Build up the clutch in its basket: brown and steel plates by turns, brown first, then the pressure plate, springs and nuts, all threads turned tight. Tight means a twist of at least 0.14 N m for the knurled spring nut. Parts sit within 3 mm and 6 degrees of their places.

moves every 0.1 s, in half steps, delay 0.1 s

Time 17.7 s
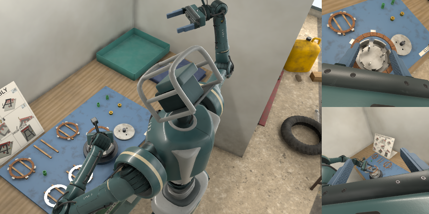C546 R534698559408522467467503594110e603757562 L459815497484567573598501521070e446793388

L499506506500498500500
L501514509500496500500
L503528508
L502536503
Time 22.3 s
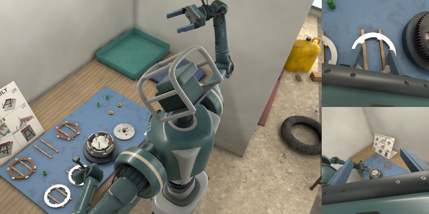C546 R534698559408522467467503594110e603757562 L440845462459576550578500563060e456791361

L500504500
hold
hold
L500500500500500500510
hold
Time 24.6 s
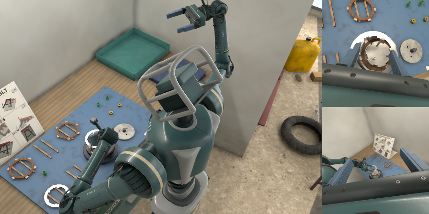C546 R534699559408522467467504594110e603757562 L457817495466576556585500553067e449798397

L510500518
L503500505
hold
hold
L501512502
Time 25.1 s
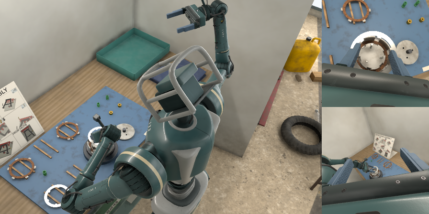C546 R534698559408522467467503594110e603757562 L459817498466576556585500552067e450799402

L501522502
L500534500
L500536500
L500536500
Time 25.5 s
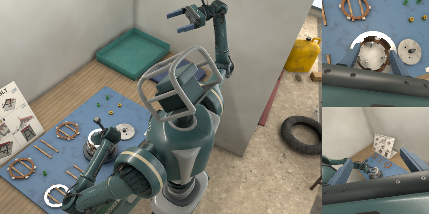C546 R534698559408522467467503594110e603757562 L459823498466576556585500552067e451800401

L500530500
L500524500
L500518500
hold
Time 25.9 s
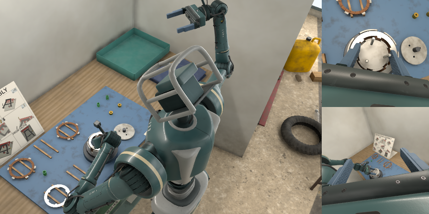C546 R534698559408522467467503594110e603757562 L459829499466576556586500552067e453802399

hold
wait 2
L500500500500500500495
hold
hold
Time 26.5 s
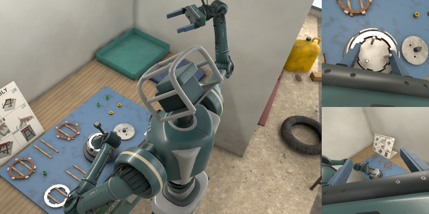C546 R534698559408522467467503594110e603757562 L459829499466576556586500552065e453802399

hold
hold
hold
L500478500
L499454498
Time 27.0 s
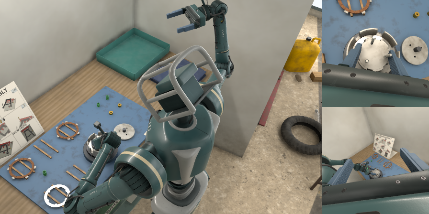C546 R534698559408522467467503594110e603757562 L459829498466576556585500552062e453802399

L498426497e485484517
L492414491e480478516
L475418474e472470495
L456434453e467464462
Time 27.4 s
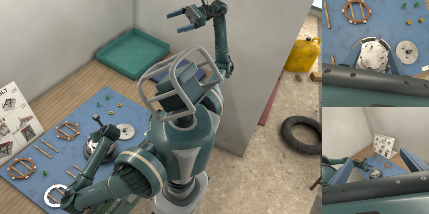C546 R534698559408522467467503594110e603757562 L458813497466575556586500552062e450799402

L442464436500502500500e474466423
L433492427
L431510423
L431516423
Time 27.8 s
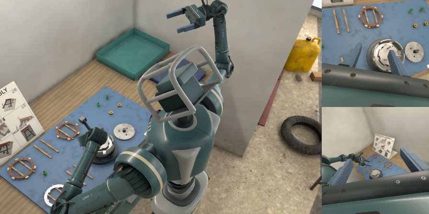C546 R534698559408522467467504594110e603757562 L445807483467576557586500551062e444791388

L430520422
L428520423500502500500
L430518425
L431516423
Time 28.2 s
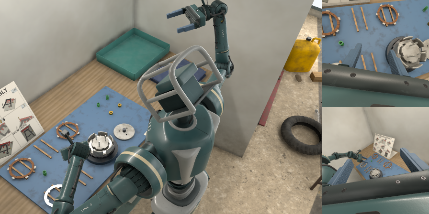C546 R534698559408522467467503594110e603757562 L431811467467575557587499550062e446781365

L438516431
L445514441
L460512455
L470508467
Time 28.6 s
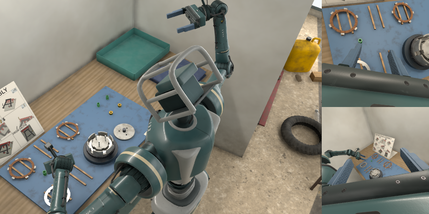C546 R534698559408522467467503594110e603757562 L418814454467575557587499550062e450768350

L483504482
hold
hold
hold
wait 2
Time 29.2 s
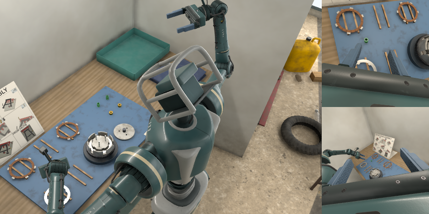C546 R534698559408522467467503594110e603757562 L415814450467575557587500550062e451764347

R499500498
R493498497498496504500
R488494493494492509500
R483490492492488513500
R478486489488484518500
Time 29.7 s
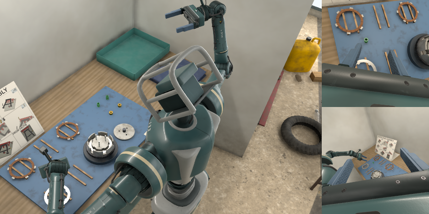C546 R532698558409519464464504593110e602758563 L415814450467575557587500550062e451764347

R473480489484482523500e482520502
R469476490480480528500e484522501
R467472491475478531500e481524501
R465468495469478533500e468532502
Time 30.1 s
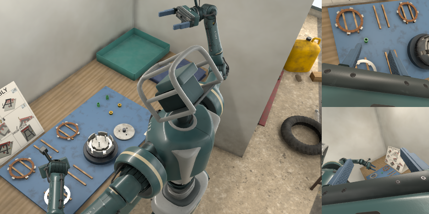C546 R526693556414496449449507586110e599762563 L415814450467575557587499550062e451764347

R463466503463480535500e464536500
R461466514457480536500e461538500
R456466528449482535500e462540497
R449472542442486532500e456542496
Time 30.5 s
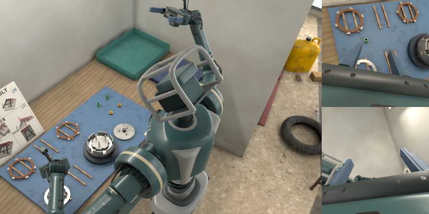C546 R518686557428460443434515574110e592769563 L415814450467575557587500550062e451764347

R439484556436490527500e451544492
R425502568430494518500e449546489
R406522576426496509500e447544485
R388548574424498498500e447542483
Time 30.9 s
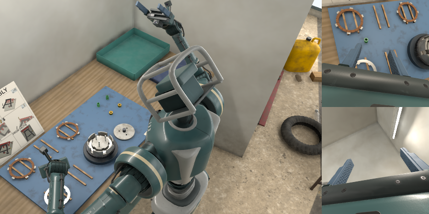C546 R504684569441427466425534557110e582778562 L415814450467575557587500550062e451764347

R370574564423498487500e445542479
R350606546423498472500e443542476
R333634521431498459500e440538473
R318664488446500445500
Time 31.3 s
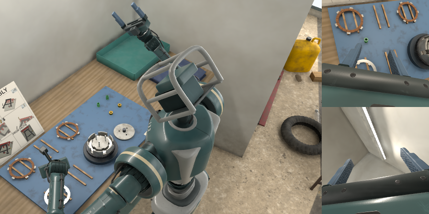C546 R480698581435424503429562532110e570787558 L415814450467575557587500550062e451764347

R310690455467504430500
R314708425494508420500e425524464
R337700410522508418500e422516463
R368678401543504420500e427506467
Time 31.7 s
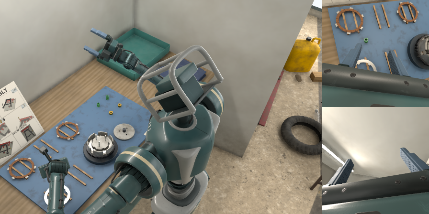C546 R437741571407471521474595515110e555793551 L415814450467575557586500550062e451764347

R403646406553500428500e437496475
R431626412558494432500e442490479
R451606420558490439500e449486482
R466588429558484444500e453484484
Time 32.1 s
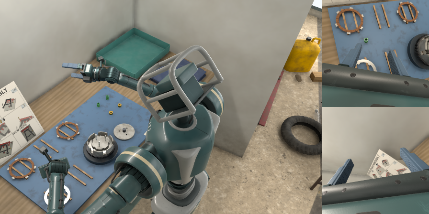C546 R417771551403514518521584551110e541794545 L415814450467575557587500550062e451764347

R479576437555482449500e458484485
R488566443551480454500e462484487
R494556448547478456500e465484488
R499548455544478461500e468484488
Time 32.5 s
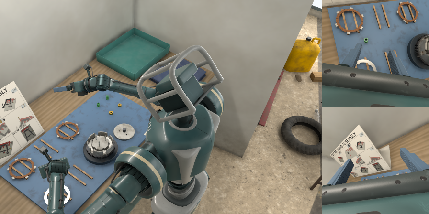C546 R413787538411542516537547581110e532791542 L415814450467575557587500550062e451764347

R503540462539480464500e473484489
R505534468533480470500e478488489
R506528474528482474500e482490491
R507522481523486480500e486492493
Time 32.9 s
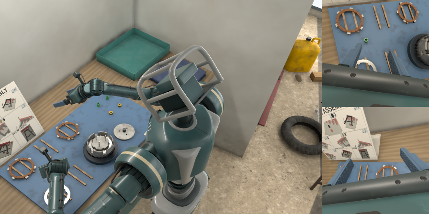C546 R413795530421558518531514594110e526788539 L415814450467575557587500550062e451764347

R505514487516490484500e489494495
R503510491510494490500
R501504494505496494500
R502502499
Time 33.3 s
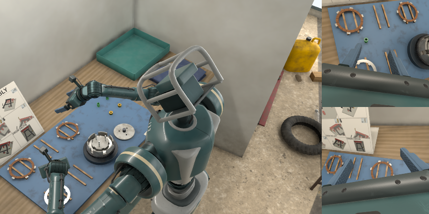C546 R414798528426564519526501597110e523786538 L415814450467575557587499550062e451764347

hold
hold
hold
R499520498500500500460
R499544498500500500460
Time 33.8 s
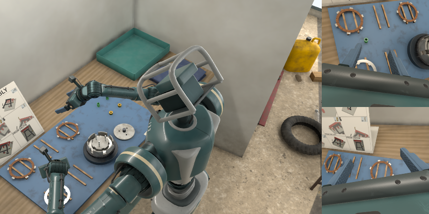C546 R414798528426564519525500597110e523786538 L415814450467575557587500550062e451764347

R501570497500500500460
R501584497501500502466
R501598497
R499598496
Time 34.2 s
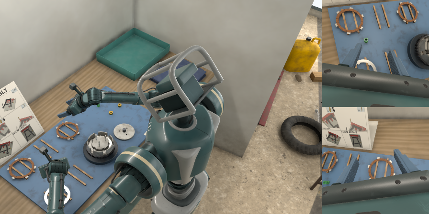C546 R414809527426565519525500597082e526791536 L415814450467575557587500550062e451764347

R499598496e513532472
R501594497e509530470
R501584497
R502572499
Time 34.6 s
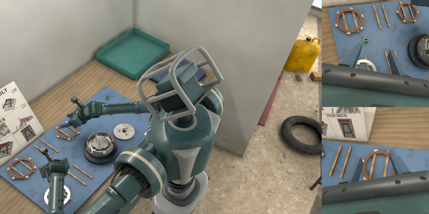C546 R414832526426564519525500597062e528797531 L415814450467575557587500550062e451764347

R500554500
R500540500
R500520500
hold
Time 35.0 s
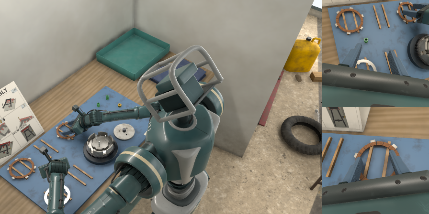C546 R414844526426564519525500597062e529800527 L415814450467575557587500550062e451764347

hold
hold
R500500500
R500500500500500500510
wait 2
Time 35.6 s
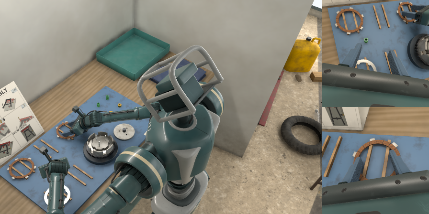C546 R414845526426564519525500597068e529800527 L415814450467575557587499550062e451764347

hold
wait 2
R502476499
R507450496500498500500
R525426483500494500500
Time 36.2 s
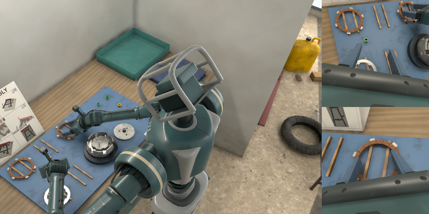C546 R414843526426564519525500597070e529800528 L415814450467575557587499550062e451764347

R546420469500492500500
R561420458500492500500e542508530
R570426453499494498500
R577434450499494498500
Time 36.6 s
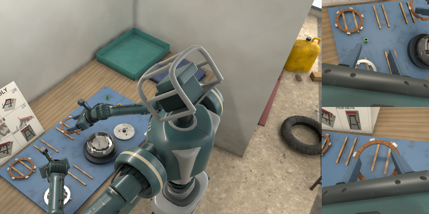C546 R425825519425564515520500598070e535800535 L415814450467575557587499550062e451764347

R584446446500492500500
R591466441500492500500
R592482440500492500500e548520504
R586494444499494498500e547522497
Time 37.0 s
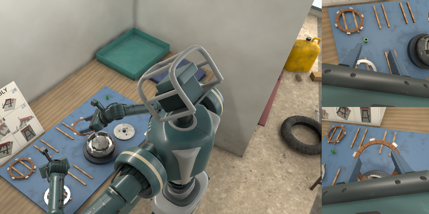C546 R442815508424564511515500599070e544801539 L415814450467575557587499550062e451764347

R577502450499494498500e543518495
R561504461e534514496
R543504474500496500500e524510496
R522502485
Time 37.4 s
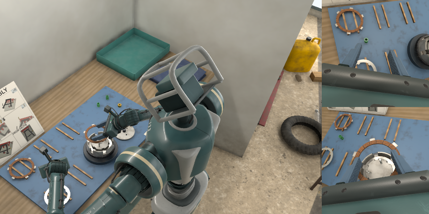C546 R456815499424564509512501599070e553805538 L415814450467575557587500550062e451764347

hold
hold
hold
R503508501
R507516503501498502500
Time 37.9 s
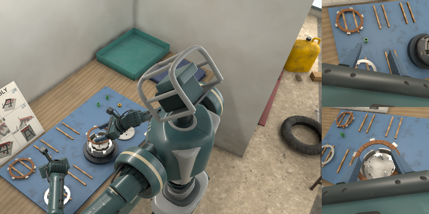C546 R459815497424564508510501599070e555806538 L415814450467575557587500550062e451764347

R507528503
R504534502
R500538500
R500536500
